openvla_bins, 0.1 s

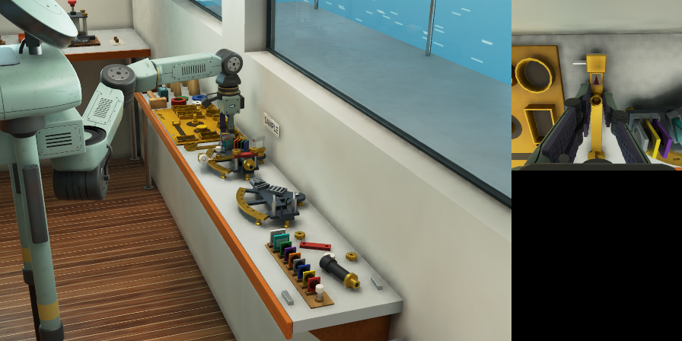R -85 -98 2195, -1 92 39, 31 37 -88, 16. Base. Camera 776, 1 -92 -38

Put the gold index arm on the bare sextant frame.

128 123 126 128 128 128 20 128 128 128
